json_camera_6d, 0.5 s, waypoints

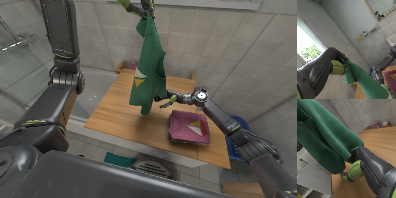R 57 18 579, -86 50 -8, -46 -70 54, 46, tips 15 16 124, 21 77 125, 4 78 125, -12 78 122, -28 80 109. L -4 -241 301, 61 44 66, -79 44 44, 0, tips 16 -52 120, 23 -58 127, 3 -52 125, -12 -47 122, -28 -49 110. Base. Head 12 52. Camera 1370, 0 -61 -79
{"right": {"position": [0.057, 0.018, 0.579], "rotation": [-0.211, -0.501, -0.839, -0.463, -0.705, 0.537], "gripper": 0.046, "thumb": [0.015, 0.016, 0.124], "index": [0.021, 0.077, 0.125], "middle": [0.004, 0.078, 0.125], "ring": [-0.012, 0.078, 0.122], "little": [-0.028, 0.080, 0.109]}, "left": {"position": [-0.004, -0.241, 0.301], "rotation": [0.101, 0.787, -0.609, -0.787, 0.437, 0.435], "gripper": 0.000, "thumb": [0.016, -0.052, 0.120], "index": [0.023, -0.058, 0.127], "middle": [0.003, -0.052, 0.125], "ring": [-0.012, -0.047, 0.122], "little": [-0.028, -0.049, 0.110]}, "base": [0.000, 0.000, 0.000], "head": [0.211, 0.907]}

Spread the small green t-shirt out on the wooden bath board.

{"right": {"position": [0.016, 0.041, 0.574], "rotation": [-0.210, -0.500, -0.840, -0.466, -0.705, 0.536], "gripper": 0.046, "thumb": [0.015, 0.016, 0.124], "index": [0.021, 0.077, 0.125], "middle": [0.004, 0.078, 0.125], "ring": [-0.013, 0.078, 0.122], "little": [-0.028, 0.081, 0.109]}, "left": {"position": [-0.004, -0.241, 0.301], "rotation": [0.100, 0.787, -0.609, -0.787, 0.437, 0.436], "gripper": 0.000, "thumb": [0.020, -0.074, 0.107], "index": [0.020, -0.034, 0.116], "middle": [0.005, -0.043, 0.120], "ring": [-0.012, -0.048, 0.122], "little": [-0.027, -0.049, 0.110]}, "base": [0.000, 0.000, 0.000], "head": [0.211, 0.907]}
